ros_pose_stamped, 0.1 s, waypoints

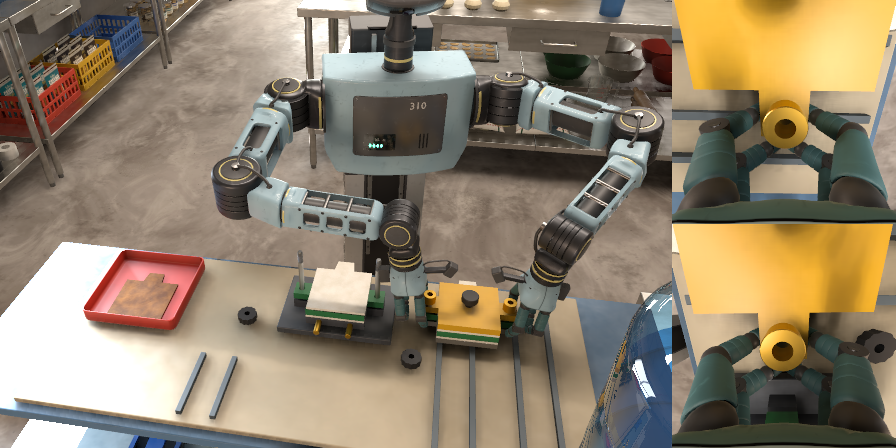R 445 4 32, 4 18 -98, 98 -20 0, 25, tips 18 -20 130, 19 21 130, -19 5 125, -19 -5 125. L 484 198 32, -4 -17 -98, -98 19 0, 25, tips 18 20 130, 19 -21 130, -19 -5 125, -19 5 124. Base. Camera 1270 -171 897, -79 2 -61, 4 100 -1
right_pose: {position: {x: 0.4451, y: 0.0044, z: 0.0323}, orientation: {x: -0.771, y: -0.630, z: -0.071, w: 0.058}}
right_gripper: {position: 0.0249}
right_thumb: {thumb_x: 0.0184, thumb_y: -0.0203, thumb_z: 0.1299}
right_index: {index_x: 0.0186, index_y: 0.0208, index_z: 0.1304}
right_middle: {middle_x: -0.0186, middle_y: 0.0048, middle_z: 0.1247}
right_ring: {ring_x: -0.0186, ring_y: -0.0052, ring_z: 0.1245}
left_pose: {position: {x: 0.4840, y: 0.1980, z: 0.0319}, orientation: {x: 0.632, y: -0.770, z: 0.056, w: 0.070}}
left_gripper: {position: 0.0249}
left_thumb: {thumb_x: 0.0182, thumb_y: 0.0203, thumb_z: 0.1298}
left_index: {index_x: 0.0186, index_y: -0.0208, index_z: 0.1305}
left_middle: {middle_x: -0.0186, middle_y: -0.0048, middle_z: 0.1246}
left_ring: {ring_x: -0.0186, ring_y: 0.0051, ring_z: 0.1245}
base: {forward: 0.0000, left: 0.0000, turn_left: 0.000}

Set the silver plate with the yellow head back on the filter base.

right_pose: {position: {x: 0.4451, y: 0.0044, z: 0.0723}, orientation: {x: -0.773, y: -0.628, z: -0.070, w: 0.061}}
right_gripper: {position: 0.0107}
right_thumb: {thumb_x: 0.0184, thumb_y: 0.0094, thumb_z: 0.1159}
right_index: {index_x: 0.0186, index_y: -0.0213, index_z: 0.1044}
right_middle: {middle_x: -0.0186, middle_y: -0.0180, middle_z: 0.1095}
right_ring: {ring_x: -0.0186, ring_y: 0.0179, ring_z: 0.1094}
left_pose: {position: {x: 0.4840, y: 0.1980, z: 0.0719}, orientation: {x: 0.628, y: -0.772, z: 0.059, w: 0.073}}
left_gripper: {position: 0.0112}
left_thumb: {thumb_x: 0.0183, thumb_y: -0.0094, thumb_z: 0.1151}
left_index: {index_x: 0.0186, index_y: 0.0222, index_z: 0.1034}
left_middle: {middle_x: -0.0186, middle_y: 0.0190, middle_z: 0.1078}
left_ring: {ring_x: -0.0186, ring_y: -0.0187, ring_z: 0.1086}
base: {forward: 0.0004, left: 0.0003, turn_left: 0.000}
